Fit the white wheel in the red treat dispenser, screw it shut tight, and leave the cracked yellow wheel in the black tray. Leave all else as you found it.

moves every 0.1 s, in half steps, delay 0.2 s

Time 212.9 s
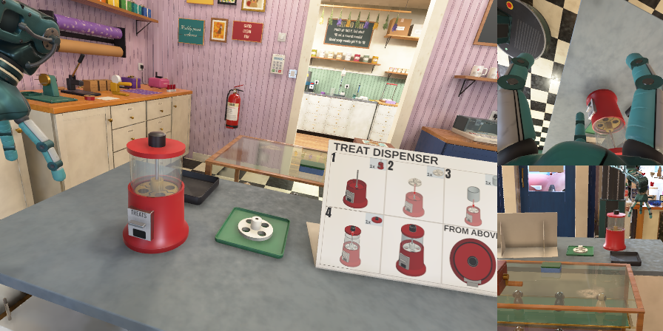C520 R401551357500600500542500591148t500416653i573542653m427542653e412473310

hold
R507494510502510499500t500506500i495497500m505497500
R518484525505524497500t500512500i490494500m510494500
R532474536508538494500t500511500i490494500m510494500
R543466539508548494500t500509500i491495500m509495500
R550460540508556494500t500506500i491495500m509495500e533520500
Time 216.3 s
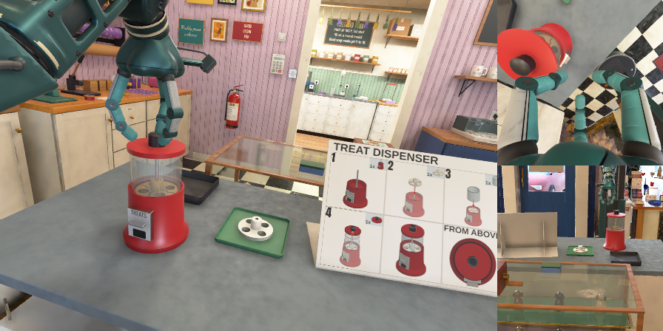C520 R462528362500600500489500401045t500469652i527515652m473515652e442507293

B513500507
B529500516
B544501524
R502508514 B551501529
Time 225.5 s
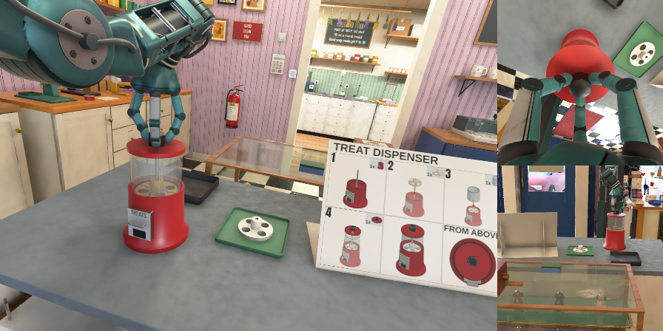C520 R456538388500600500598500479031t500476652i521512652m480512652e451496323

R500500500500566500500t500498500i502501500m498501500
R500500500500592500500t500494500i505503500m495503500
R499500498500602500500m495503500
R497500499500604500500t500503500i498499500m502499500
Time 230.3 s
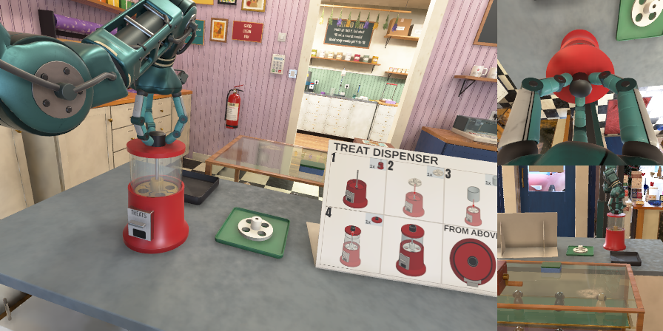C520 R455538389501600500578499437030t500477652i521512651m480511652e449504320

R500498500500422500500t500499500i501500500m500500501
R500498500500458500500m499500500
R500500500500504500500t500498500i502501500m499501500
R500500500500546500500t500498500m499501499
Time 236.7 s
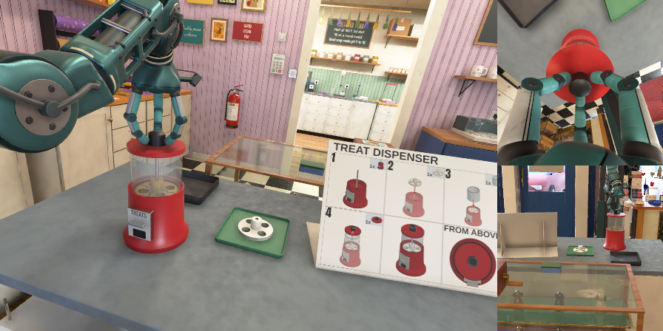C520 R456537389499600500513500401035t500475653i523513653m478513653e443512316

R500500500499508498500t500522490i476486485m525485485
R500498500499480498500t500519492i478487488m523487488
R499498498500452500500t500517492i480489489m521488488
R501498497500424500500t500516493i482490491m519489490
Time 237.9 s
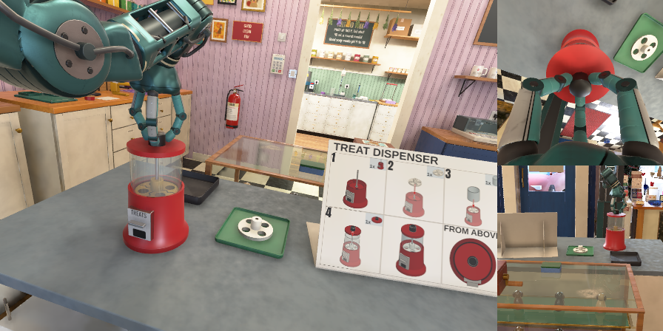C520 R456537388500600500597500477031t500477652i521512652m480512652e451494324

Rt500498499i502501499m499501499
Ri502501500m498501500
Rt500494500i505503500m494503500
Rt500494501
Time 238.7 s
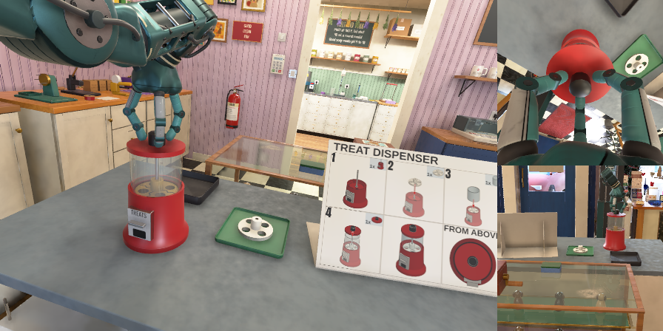C520 R456537389500600500599500490046t500469653i527516652m473516652e451491325

R500502500500566500500
R500500500500588500500
R499500498500602500500
R497500499500604500500t500502500i498499500m501499501
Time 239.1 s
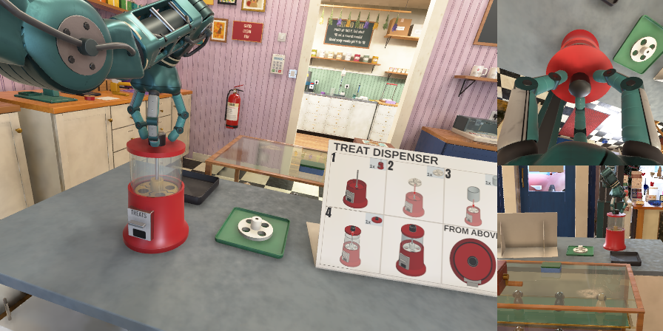C520 R456537389500600500587500451047t500468652i528516653m473516652e450501321

R497500499500604500500t500505500i495497500m503498501
R500500500500602500500t500505500m504498500
R500500500500586500500t500505500i495497500m505497500
R498500501502564499500t500505500i495497500m505497500
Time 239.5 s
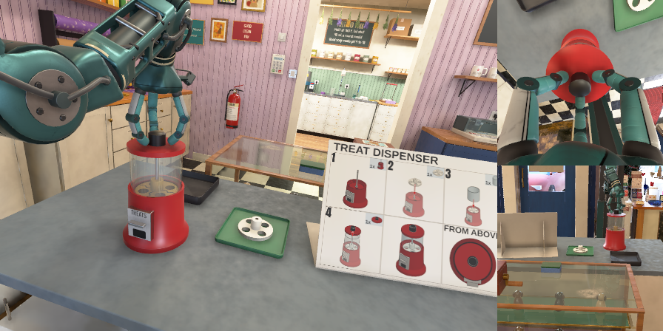C520 R456537389500600500540500408042t500471652i526515653m474515653e446509317

R498500501499538498500t500506498i491495497m508495497
R499500498499518498500t500501500i498499500m502499500
R499500498500490500500t500504499i494496498m506497498
R499500498500464500500t500508497i490494495m510494496
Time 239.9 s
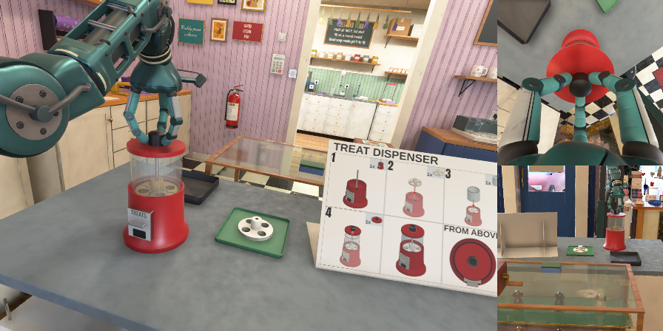C520 R456537389500600500500500400032t500476652i521512653m479512652e442513316

R502500499500434500500t500510496i487493494m512493495
R502500499500410500500t500508497i489494495m509495496
R500500500500398500500t500506497i491495496m508495496
R500500500500394500500t500506498m507496497
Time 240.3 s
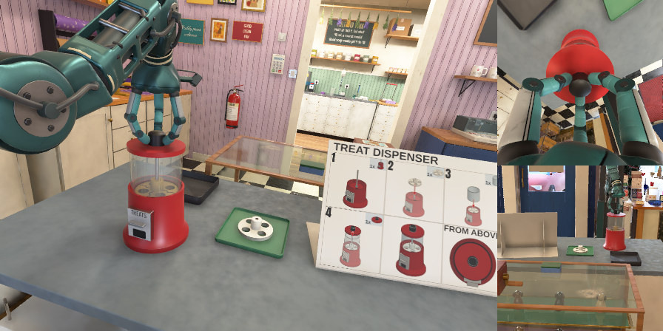C520 R456537389500600500540500408030t500477652i520512652m480512652e445510317

R502500499498394501500i492495497
R502500499499396503500t500505498i493495497m506496497
R500500500501412502500t500502499i497498499m502499499
R500498500501434502500t500500499i501500500m499500500
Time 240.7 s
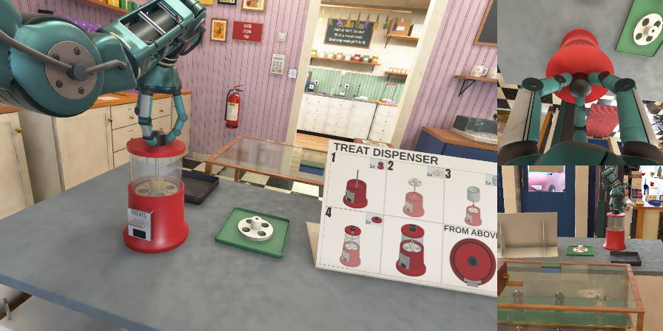C520 R456537389501600500587499451030t500476652i520512652m480512652e449503320

R500498500500476500500t500499500i501501500
R500500500500520500500t500498500i502501500m499501500
R500502500500562500500t500498500i502501500m498501500
R500500500500590500500t500495500i505503500m495503500
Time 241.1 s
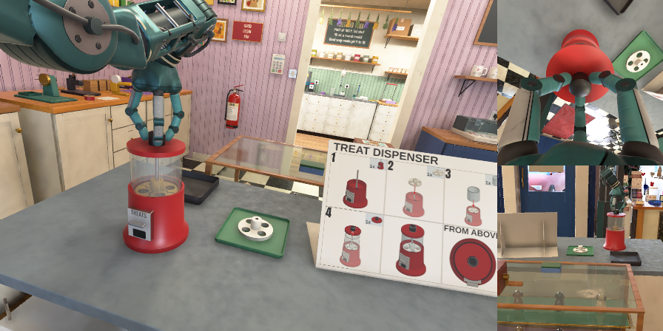C520 R456537389500600500598500479034t500475652i522513653m478513652e451494324

R500500500500602500500t500494500i505503500m494503500
R497500499500604500500t500501501i497498500m502499500
R497500499500604500500
R498500501500602500500i495497500
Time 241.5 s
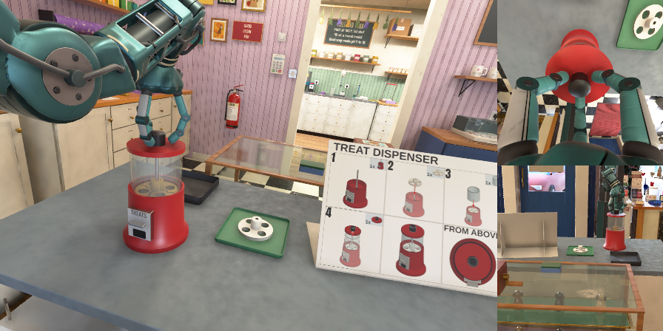C520 R456537388500600500563500423043t500470652i526515653m474515652e448507318

R500500500500586500500t500503499i497498499m503499499
R500498500502564499500t500510496i488493494m511493495
R498500501502540499500t500517493i480488489m520489490
R498500501499518498500t500518493i478488489m521488489
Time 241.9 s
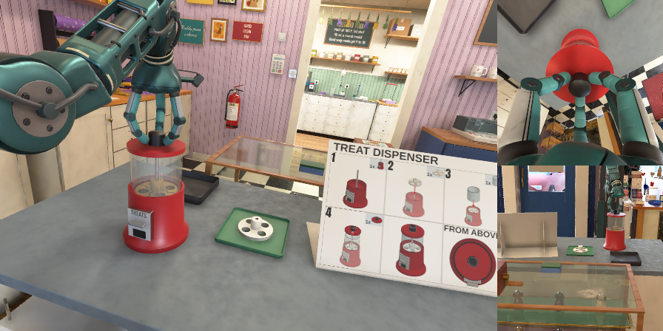C520 R456537388499600500512500401034t500474652i521512652m478513652e444512316

R498498501499490498500t500516493i479488489
R500498500500464500500i480489490m519489490
R500498500500434500500t500514494i482490490m518490491
R500498500498410501500t500513495i483490491m517491492
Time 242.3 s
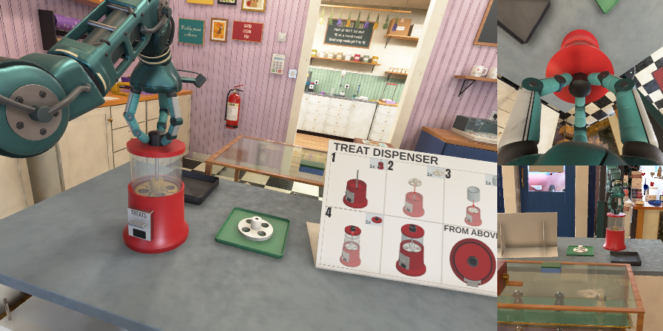C520 R456537389500600500511500401029t500477652i520511652m480512651e443512316

R500498500500398500500t500512495i484491492m516491492
R500498500501396502500
R500498500500396500500m515492493
R500500500500396500500t500509496i488493494m512493494
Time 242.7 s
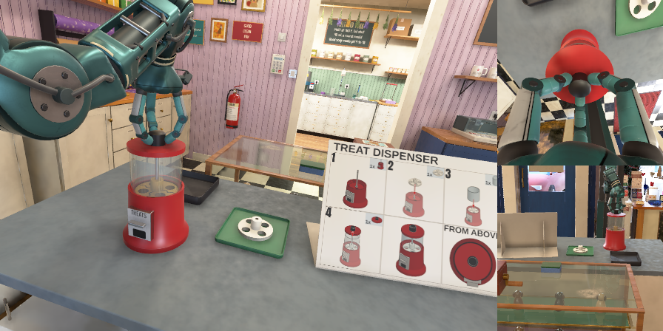C520 R456537389500600500570500429030t500476652i520511652m480512652e448506319

R499498498500410500500t500504499i495497498m505497498
R499498498501432502500t500499500i501500500m499500500
R499498498498460501500t500499500
Rt500498500i501501500m499501500
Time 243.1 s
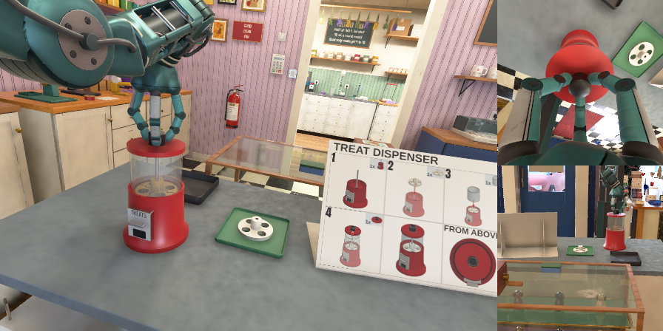C520 R456537389500600500599500483032t500475652i521512652m479512652e451493325

R498500501500498500500t500498500i501501500m498501500
Rt500495500i505503500m495503500
R500500500t500495500i506503500m495503500
Rt500496500
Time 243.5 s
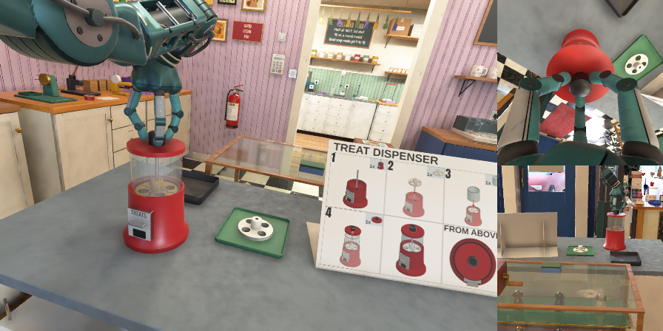C520 R455537389500600500600500490036t500473652i523513652m477513652e451490326

Rm497501501
R500500500500514500500t500499500
R500500500500532500500t500499500
R500502500500560500500
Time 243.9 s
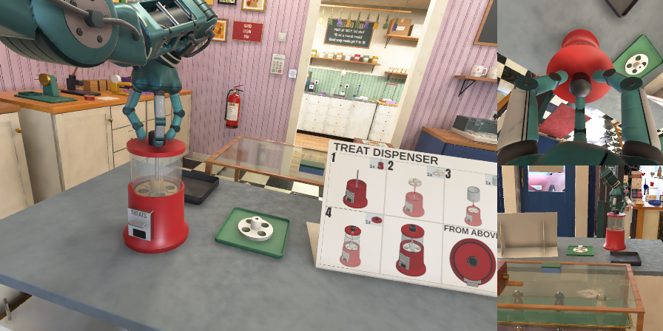C520 R456537389500600500599500490047t500469652i528516653m473516652e452490325

R502500499500584500500
R499500498500598500500
R497500499500604500500t500501500i499499500m502499500
R497500499500604500500t500505500i496497500m505497500
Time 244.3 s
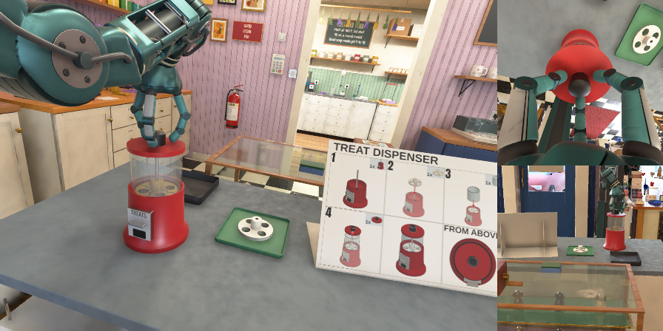C520 R456537389500600500584500446048t500468652i528516653m472516653e450500322

R498500501500604500500
R498500501500590500500t500505500i496497500m505497500
R498500501500570500500t500505500i495497500m504498500
R500500500499544498500t500501500i498499499m503498499
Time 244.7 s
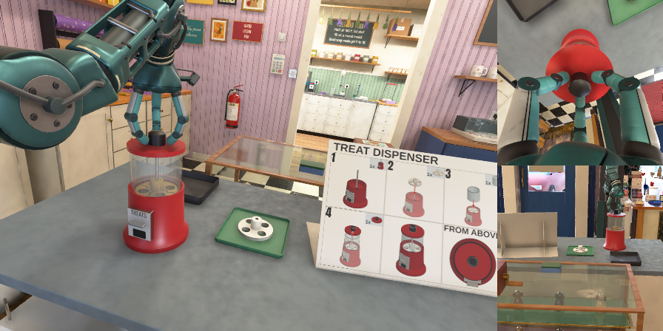C520 R456537389499600500527500404039t500472652i525514653m476514653e445510317

R500500500499522498500t500509497i488493495m512493495
R500502500500494500500t500514494i482490491m519489490
R500500500500470500500t500512495i484491493m517490492
R500500500500440500500t500510496i486492494m515491493
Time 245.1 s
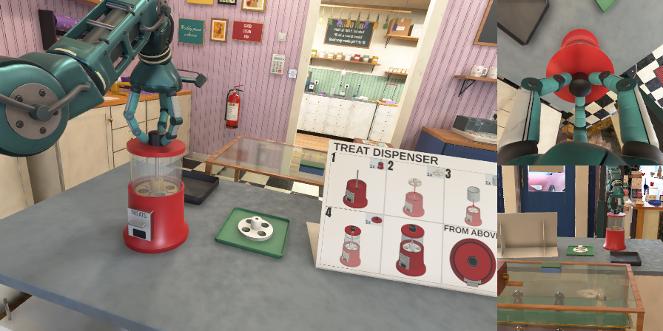C520 R455537389500600500502500400030t500477652i520512651m480511652e442513316

R500500500500414500500t500508497i489494495m512493494
R500500500500400500500
R500500500500396500500t500509496i487493494m513492493
R500500500500394500500t500511496i486492494m515491493
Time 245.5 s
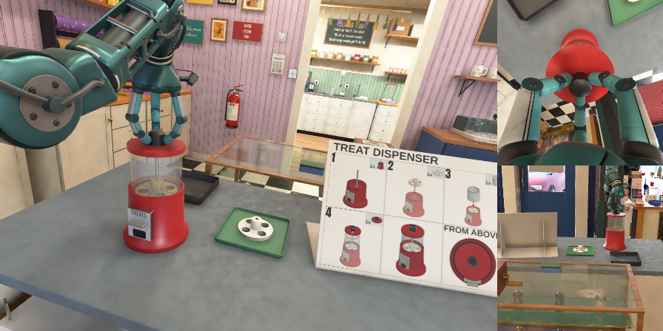C520 R456537389500600500553499415030t500477652i520512652m480511652e446508317

R501500502501396502500t500510496m514492493
R501500502501408502500t500505498i494496497m507496497
R500500500501426502500t500499500i501500500m499500500
R500500500500468500500t500499500
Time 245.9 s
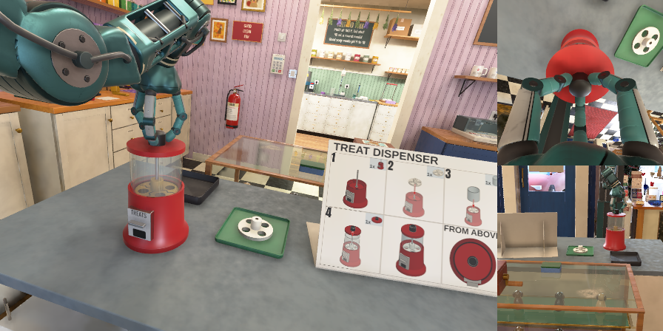C520 R456537389500600500595500470030t500477652i520512652m480511652e451496323

R500500500500512500500t500498500i501501500m499501500
R500500500500556500500t500498500i502501500m499501500
R500500500500584500500t500496500i503502500m497502500
R500500500500600500500t500494500i505503500m493504500
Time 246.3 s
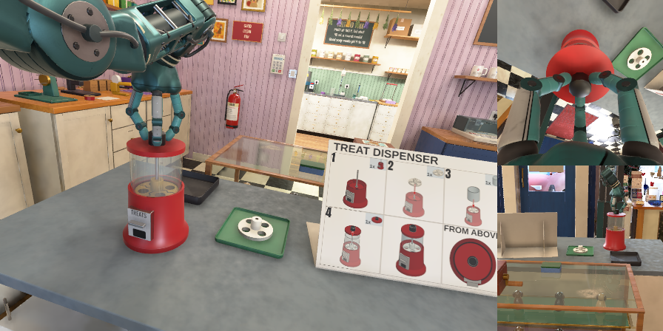C520 R456537389500600500597500476034t500475652i522513652m478512652e451494324

R498500501500604500500t500500501i500500501m499500500
R498500501500606500500t500504500i497498500m504498500
R498500501500604500500t500504500i496498500m504498500
R500500500500588500500t500504500i496498500m504498500
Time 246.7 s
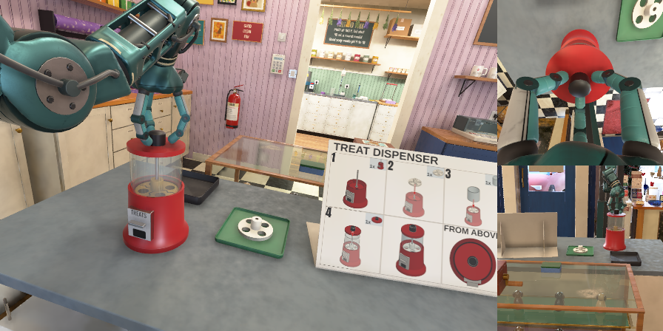C520 R456537389500600500559500419041t500471652i525514652m475515652e448506319

R497500499500568500500t500504499i494497498m505497498
R499500498500544500500t500512496i485491493m515491493
R500500500499522498500t500518492i478487488m522487488
R500500500499496498500t500515493i481489489m518490490
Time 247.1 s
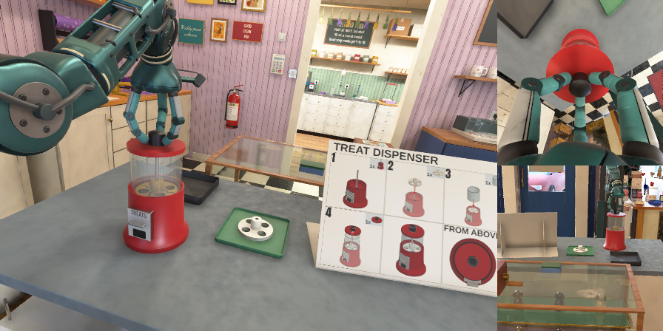C520 R456537389499600500503500400032t500476652i521512652m479512652e442512316

R500498500500472500500t500509496i487492494m512493494
R500498500500440500500i488493494m511494495
R500498500500414500500
R500498500500398500500m512493495
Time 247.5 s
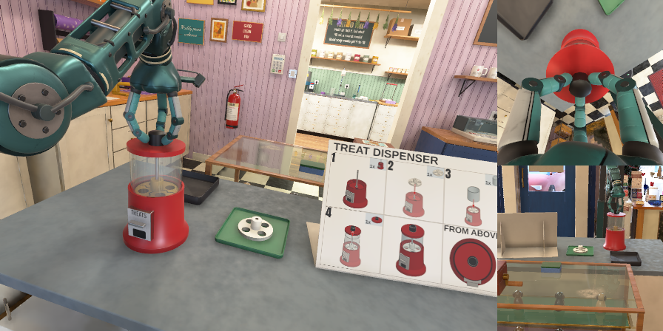C520 R456537389500600499520499402031t500476652i521512652m480512652e443511316

R502500499501396502500t500512495i484491492m514492493
R500500500501396502500t500514494i482489490m517490491
R500498500500396500500t500513494i483490491m516491492
R500498500500408500500t500506498i492495497m507496497
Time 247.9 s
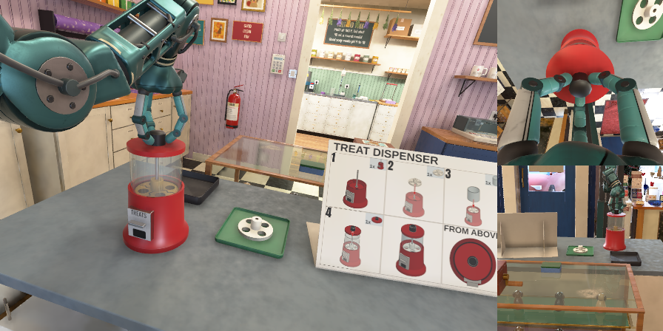C520 R456537389500600500574500433030t500476652i521512652m480512651e448506319

R500498500501426502500t500499500i501500500m499500500
R500498500501454502500m499501500
R500500500500480500500t500498500i502501500m499501500
R500500500t500498500i502501500m498501500
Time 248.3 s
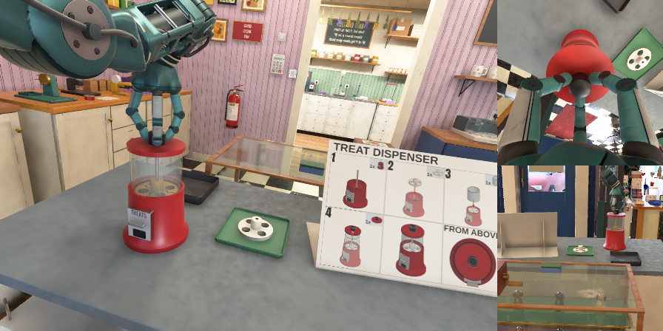C520 R456537389500600500599500488034t500475652i522513652m478513652e452491325

Rt500496500i503502500m497502500
Rt500495500i504503500m495503500
Rt500495500
hold
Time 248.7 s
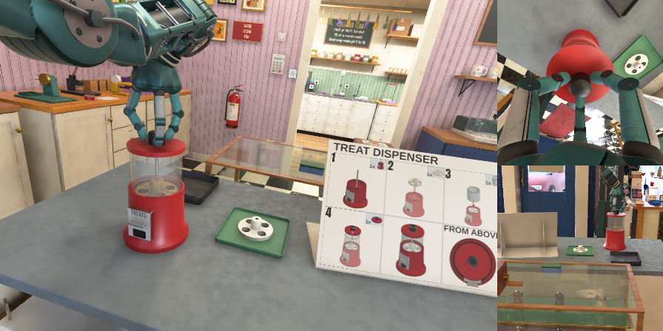C520 R456537389500600500600500490041t500471652i525514652m475514652e451490326

R500500500500508500500
R500500500500526500500i501501500
R500500500500550500500
R500502500500578500500
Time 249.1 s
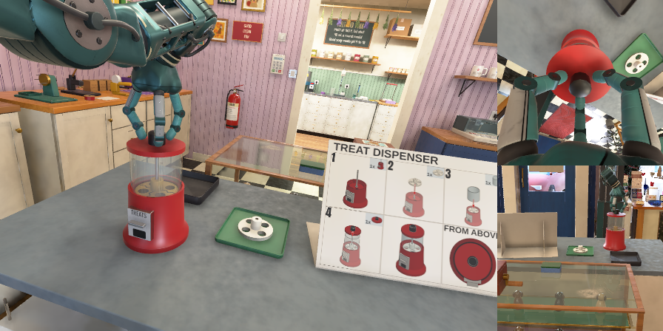C520 R456537389500600500599500483047t500468652i527516652m473516652e451492325

R500500500500596500500
R499500498500604500500
R497500499500604500500t500504500i496498500m503498500
R497500499500604500500t500509500
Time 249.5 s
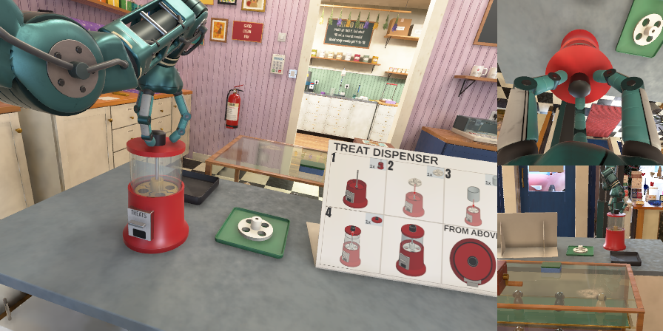C520 R456537389500600500577500436047t500468652i528516652m473516652e450502320

R498500501500594500500t500504501m503498501
R498500501502576499500t500504500i496498500m503498500
R500500500500552500500t500502500i496498500m503498500
R500500500500528500500t500503500i496498500m504498500
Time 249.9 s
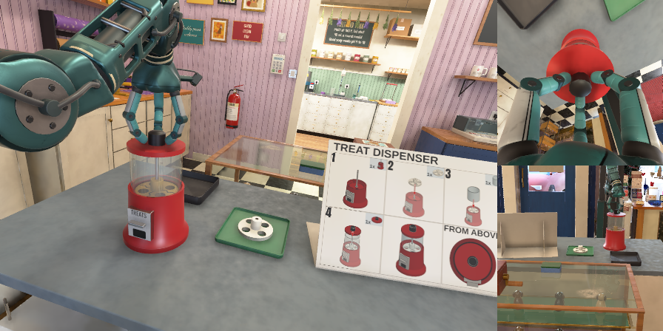C520 R456537389500600500518500402038t500474652i524514652m475514652e444511316

R502500499499504498500t500505498i494497498m506496498
R499500498499478498500t500511496i487493494m513492494
R499500498500450500500t500512495i486492493m515492493
R502500499500422500500t500511496m512493494
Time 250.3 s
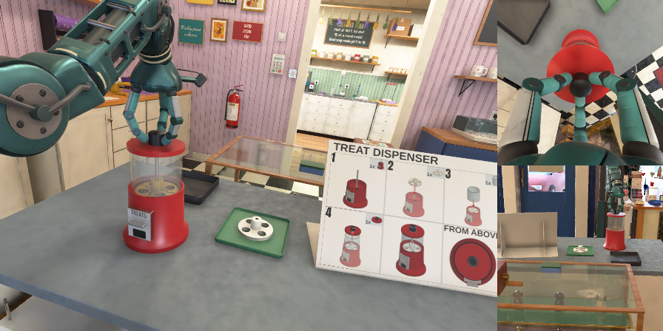C520 R456537389500600500506500400031t500477652i521512652m479512652e442512316

R502498499500402500500t500510496i488493494
R502498499500396500500i487492494m513493494
R502498499500394500500t500512495i486492493m514492493
R502498499498394501500i485491493
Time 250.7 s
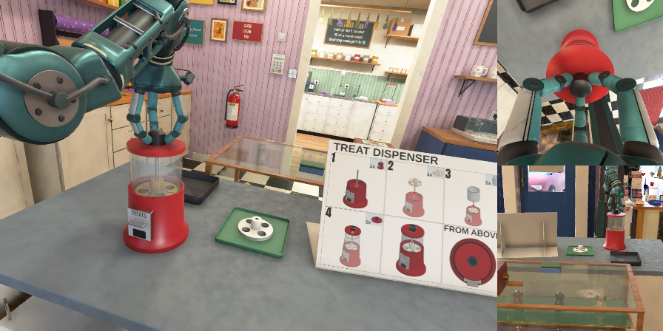C520 R455537389501600500563499422030t500477652i521512652m480512651e447507318

R502498499499402503500t500507497i492495496m508495496
R502498499499420503500t500501500i499500500m501500500
R500498500501444502500t500499500i501501500m499500500
R500498500500472500500t500498500i502501500m499501500
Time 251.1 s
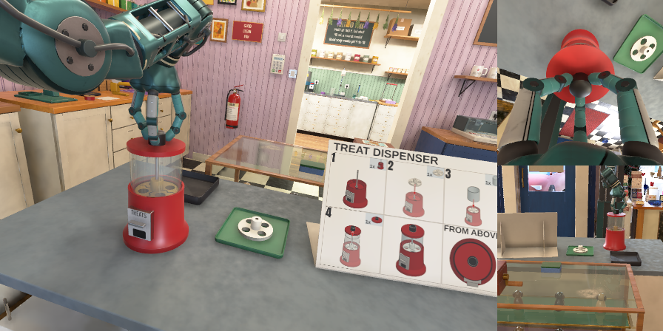C520 R455537389500600500596500472030t500477652i521512652m479512651e451497323

R500500500t500498500i502501500m499501500
Rt500498500i502501500m498501500
Rt500494500i505503500m495503500
Rt500494500
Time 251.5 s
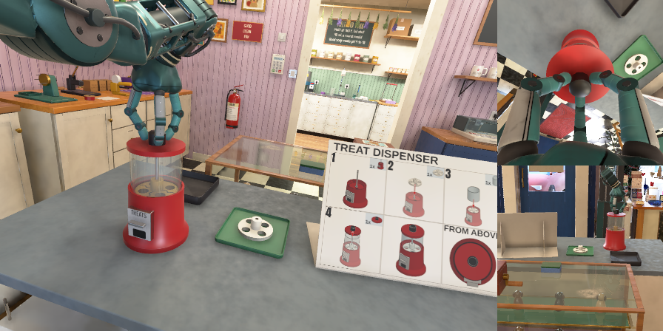C520 R456537389500600500600500490036t500474652i523513652m477513652e451490326

hold
R500500500500504500500t500498500
R500500500500520500500i501501501m499501501
R500500500500542500500
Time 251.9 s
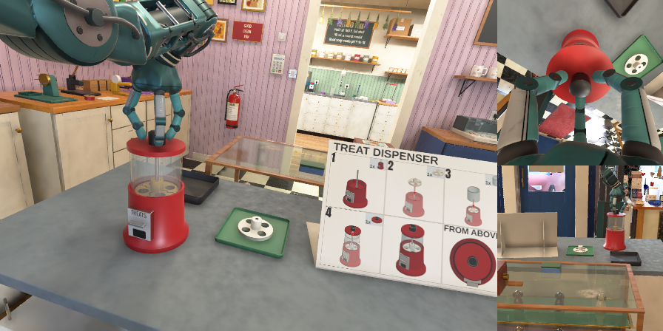C520 R456537389500600500600500490046t500469652i527516652m473516652e451490326

R502500499500570500500
R502500499500592500500
R499502498500602500500
R497500499500604500500
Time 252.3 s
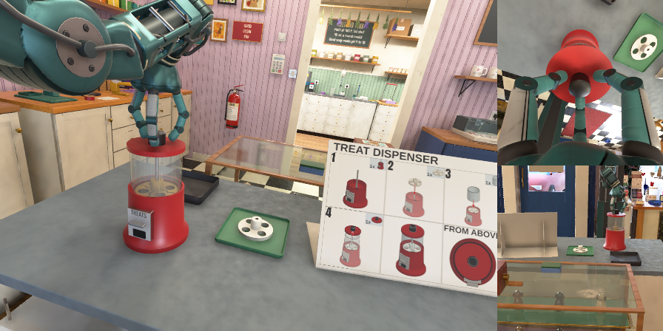C520 R456537389500600500585500448048t500468652i528516653m472516653e450501321

R497500499500604500500
R497500499500600500500t500503500i497498500m504498500
R497500499500582500500t500509500i495497500m505497500
R500500500502560499500t500505500m505497500
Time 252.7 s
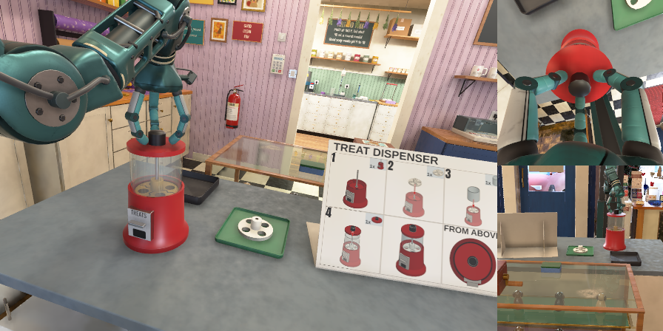C520 R456537388500600500529500404047t500469652i528516653m473516653e444511316

R500500500501534497500t500505500i495497500m505497500
R500502500499512498500t500503500i495497500m505497500
R500500500500484500500t500504499i494497498m506497498
R500500500498460501500t500511495i487492493m514492493
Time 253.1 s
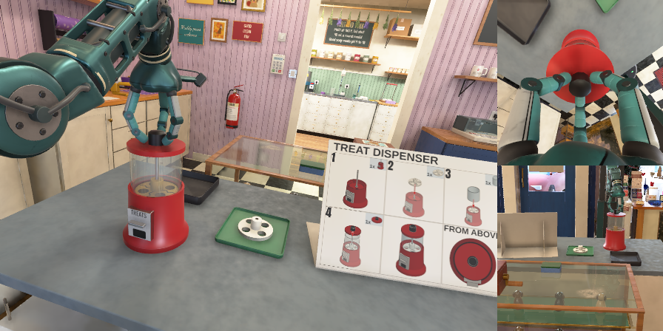C520 R456537389500600500500500400033t500475653i522513653m478512653e442513316

R500500500498430501500t500513495i485491492m515491492
R500500500500408500500t500511496i487493494m513493494
R502498499500396500500t500511495i487492493m514492493
R502498499500394500500t500512495i485491492m516491492
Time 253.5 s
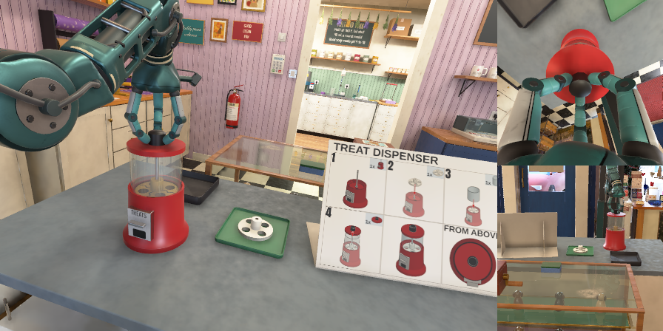C520 R456537389500600499534499406030t500477652i520512652m480511652e444511316

R502500499501394502500t500514494i483490491m517490491
R502498499501398502500t500515494i482490491m518489490
R500498500500416500500
R500498500500438500500t500515493i482489490
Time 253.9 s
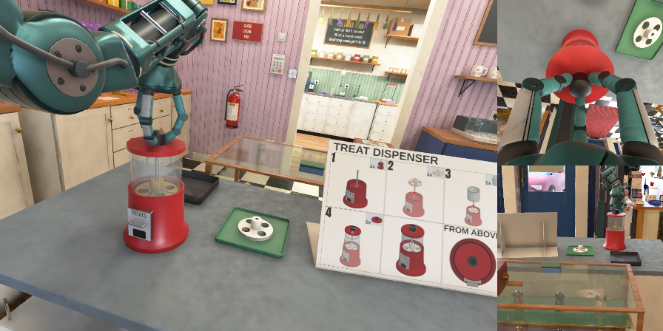C520 R456537389500600500592500462029t500477652i520512652m480511652e451498322

R500496500500466500500
R500492500
R500494500500498500500t500509496i488493494m512493494
Rt500510496
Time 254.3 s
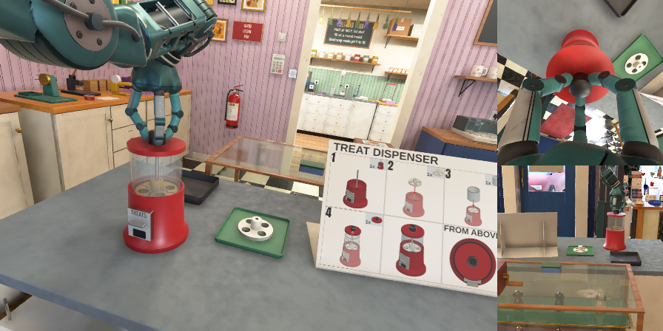C520 R456536389500600500600500490029t500477652i520512652m480511652e451491325

hold
R500498500m513492494
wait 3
R500496500
hold
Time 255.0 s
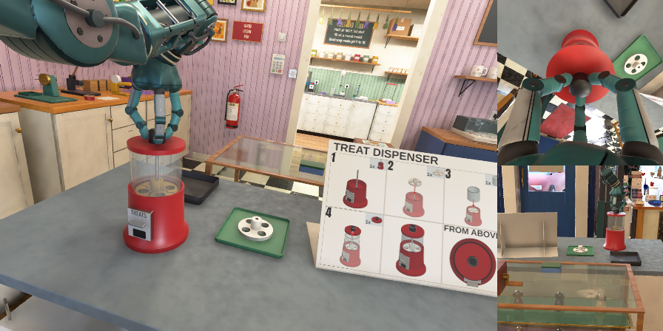C520 R456536389500600500600500490030t500477652i520512652m480511652e452490326

hold
hold
R499484498500506500500
R499468498500512500500
R495454498500524500500
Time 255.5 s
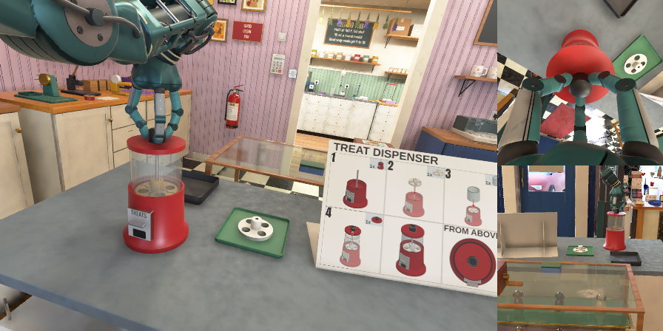C520 R456536389500600500599500490030t500477652i520512652m480511652e452490326

R482450495500532500500t500513494i485491493m515491492
R459460488500536500500t500514494i483490492m517490491
R433478481500536500500t500516492i481489490m519489489
R410496474500534500500
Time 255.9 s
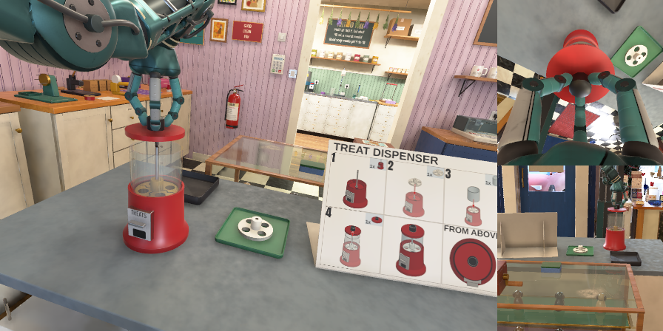C520 R454528388500600500597500475029t500477652i520512652m480511652e451492325

R397506469498534501500t500516493
R394522468498534501500t500516493i480488489m520488489
R400538470500532500500t500517492i480488488m521488488
R413560475500522500500
